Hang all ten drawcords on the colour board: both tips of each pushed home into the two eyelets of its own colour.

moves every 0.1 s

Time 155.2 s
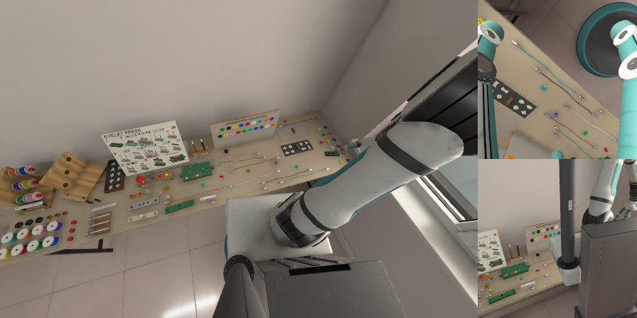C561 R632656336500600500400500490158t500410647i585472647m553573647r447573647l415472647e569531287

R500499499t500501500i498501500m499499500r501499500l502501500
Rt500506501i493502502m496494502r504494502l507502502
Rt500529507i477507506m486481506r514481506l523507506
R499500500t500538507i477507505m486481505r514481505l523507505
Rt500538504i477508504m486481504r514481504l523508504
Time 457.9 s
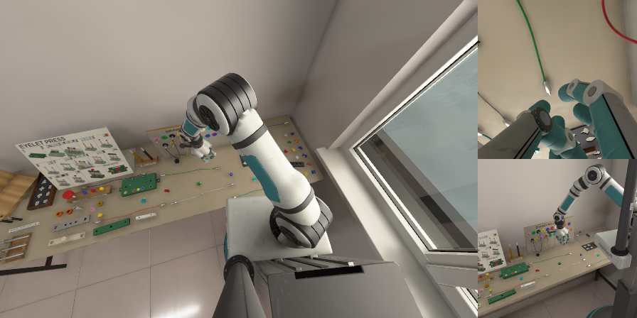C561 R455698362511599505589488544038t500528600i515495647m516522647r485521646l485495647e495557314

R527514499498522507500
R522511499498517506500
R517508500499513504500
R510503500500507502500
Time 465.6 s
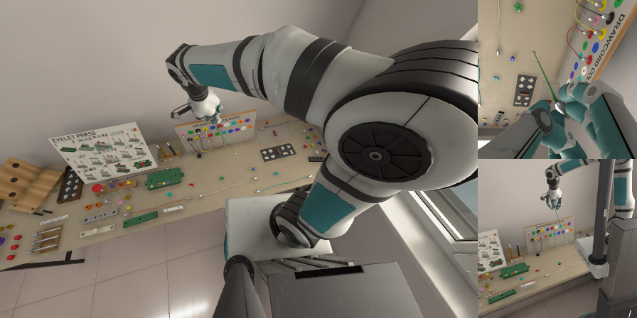C561 R472615359507597525535475590025t500528600i515495646m511513646r490513647l485495647e540525275

B491550499
B491552500
B490553500
B490555500
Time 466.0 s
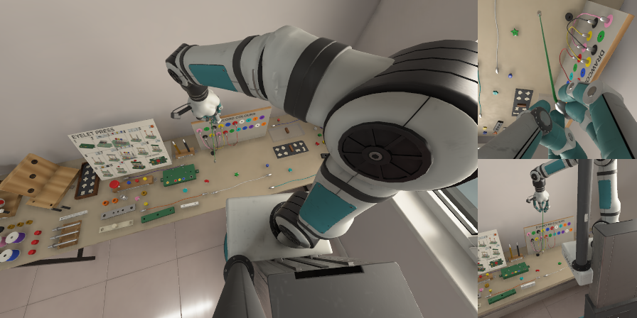C561 R472615359507597525535475590025t500528600i515495646m511513646r490513647l485495647e540525275

B490556500
B490557500
R501499500500499500500 B489558500
B489558500
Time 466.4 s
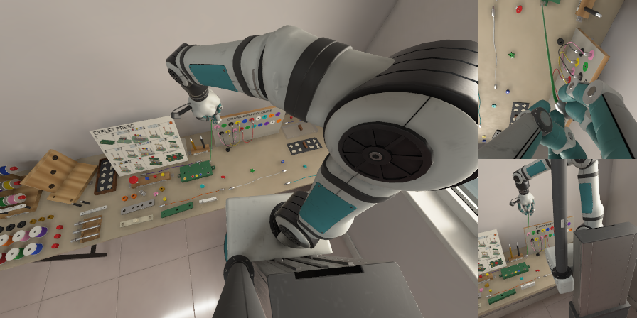C561 R472615359506597525535475590025t500528600i515495646m511513646r490513647l485495647e540525275

B489558500
B490557500
B490556500
B490555499
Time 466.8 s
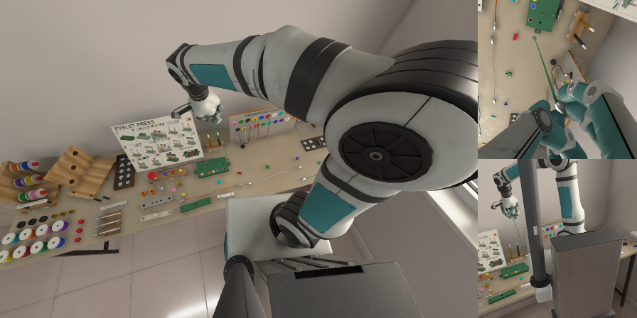C561 R472615359507597525535475590025t500528600i515495646m511513646r490513647l485495647e540525275

B490555499
B490553500
B491551500
B491549500
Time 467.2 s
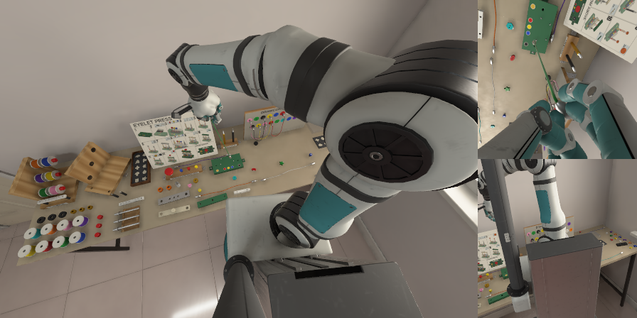C561 R472615359507597525535474590025t500528600i515495646m511513646r490513647l485495647e540525276

B492546500
B492543500
B493540500
B493538500
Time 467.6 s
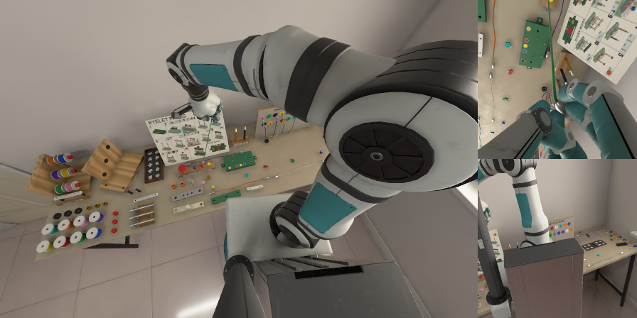C561 R472615359507597525535474590025t500528600i515495646m511513646r490513647l485495647e540525275

B494534500
B494530500
B495527500
B496523500
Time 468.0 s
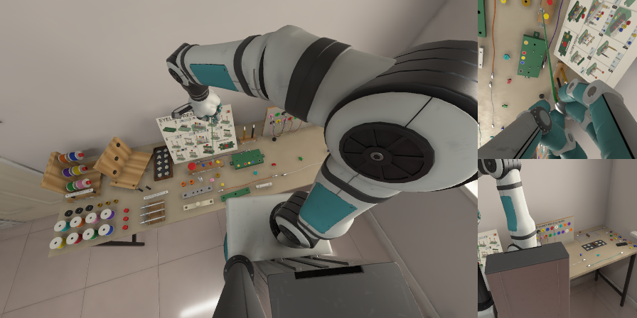C561 R472615359506597525535474590025t500528600i515495646m511513646r490513647l485495647e539525275

B497519500
B497515500
B498511500
B499506500
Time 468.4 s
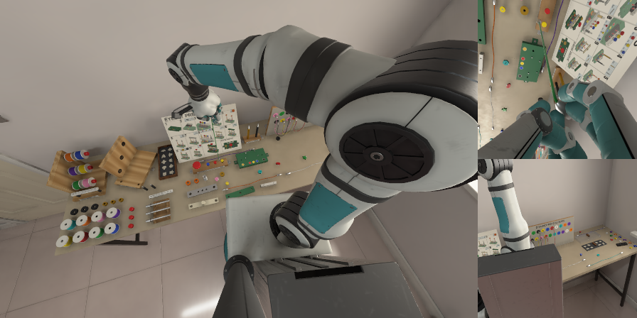C561 R472615359507597525535474590025t500528600i515495646m511513646r490513647l485495647e538525275

hold
hold
hold
hold
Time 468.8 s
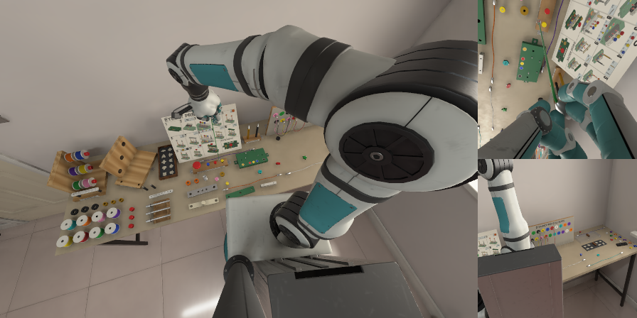C561 R472615359506597525535475590025t500528600i515495646m511513646r490513647l485495647e537525275

hold
hold
R512501502500498500500
R524504505499495500500
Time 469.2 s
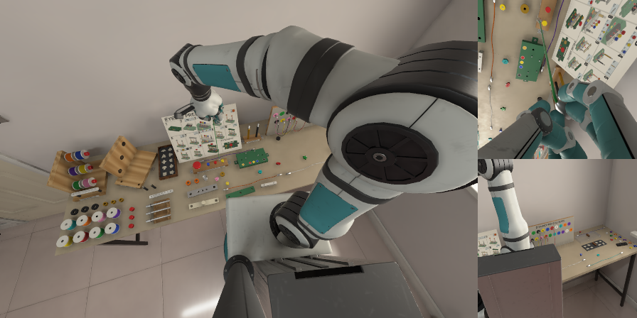C561 R475616360506597525532475591025t500528600i515495646m511513646r490513647l485495647e538525274

R537506509498493499500
R546509512498491499500
R552510513498490498500
R554511514498489498500
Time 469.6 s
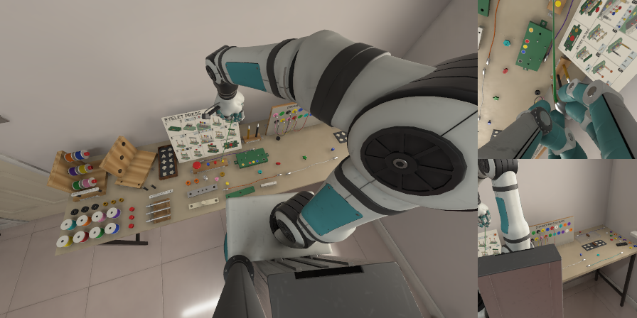C561 R495620366505597522519478596025t500528600i515495646m511513646r490513647l485495647e542525271

R555511515499489498500
R555511514499490498500
R555510514499490498500
R556510515499490498500
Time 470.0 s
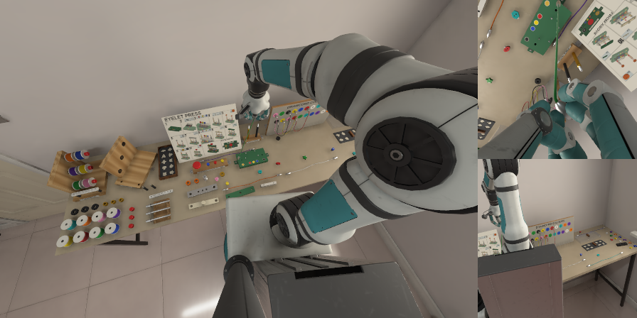C561 R518625373503598521503479598025t500528600i515495646m511513646r490513647l485495647e544525270

R556510514499491499500
R556509514500492499500
R556509514500492499500
R555509515500492499500
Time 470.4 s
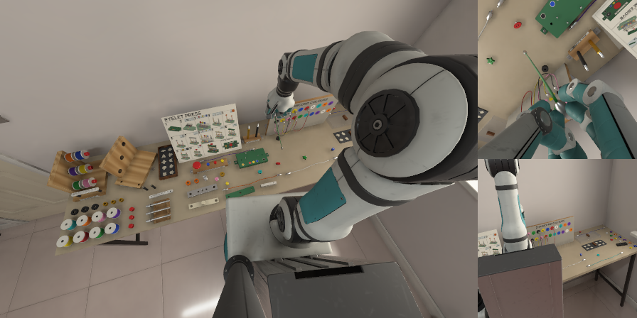C561 R542630379501598520490480598025t500528600i515495646m511513646r490513647l485495647e544525274

R555508515500493499500
R555507515501494500500
R556507515501494501500
R554507514501494501500
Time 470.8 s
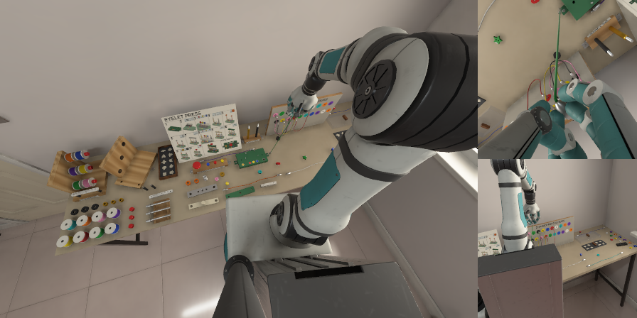C561 R566633387497598520481480596025t500528600i515495646m511513646r490513647l485495647e547526284

R548506512502495500500
R540505510502497500500
R531504508501498500500
R524503507500498500500
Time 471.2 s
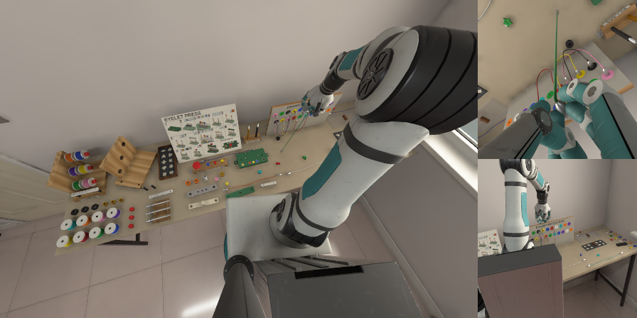C561 R582636391495598521477478595025t500528600i515495646m511513646r490513647l485495647e553529292

R520504508500498500500
R519506509500498500500
R517507510
R515508512501499500500
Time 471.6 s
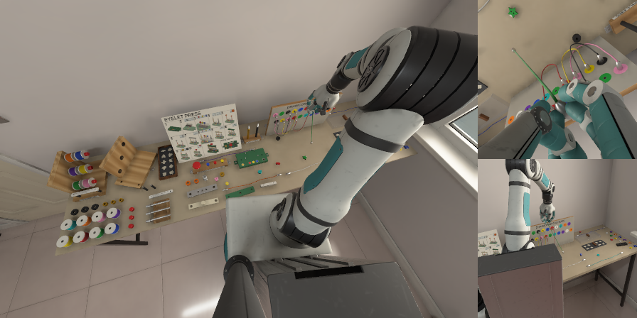C561 R590639396494598521474478594025t500528600i515495646m511513646r490513647l485495647e557531298

R511510514500499500500
R508511515
R506512516
R504511517500500499500
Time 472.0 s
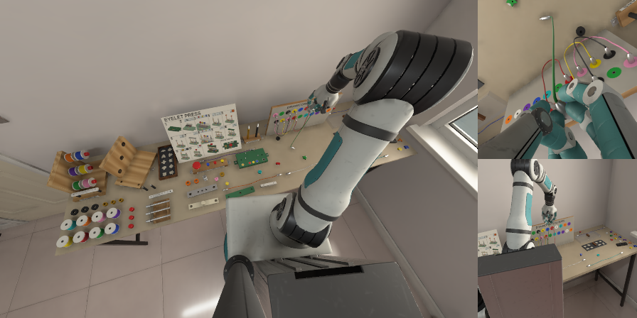C561 R593644404494598520474479594025t500528600i515495646m511513646r490513647l485495647e561536306

R504510517499500499500
R505510518
R508510523498500499500
R511510528497500499500
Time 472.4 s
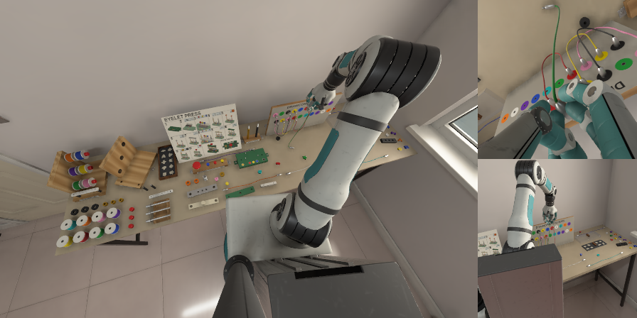C561 R596649414495598517473482595025t500528600i515495646m511513646r490513647l485495647e564542316

R513509531496499499500
R514506530495499499500
R512504525496500499500
R508502517498500499500
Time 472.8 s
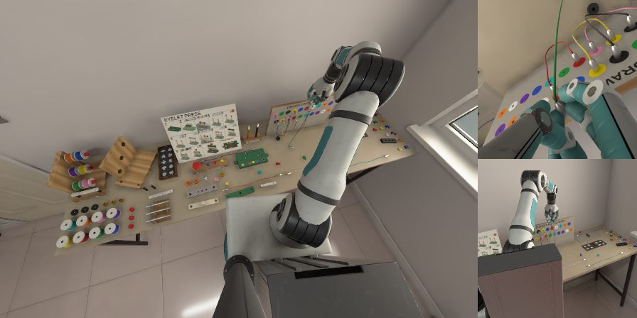C561 R601652425496599510472489595025t500528600i515495646m511513646r490513647l485495647e568554328

R504500508
hold
hold
hold
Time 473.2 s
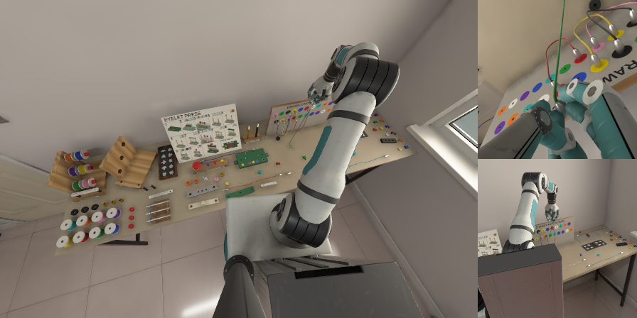C561 R602652427497599510472489595025t500528600i515495646m511513646r490513647l485495647e569557330

hold
hold
R499499499
hold
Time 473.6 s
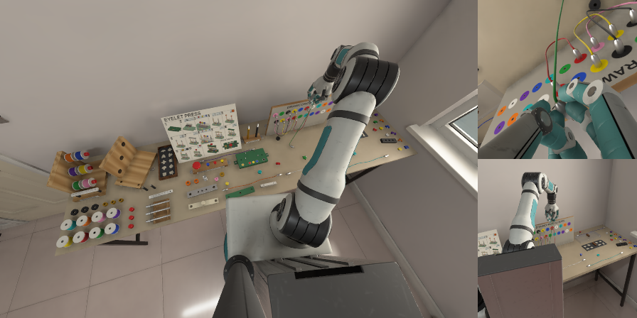C561 R602652427497599510472489595025t500528600i515495646m511513646r490513647l485495647e569557330

hold
hold
hold
hold
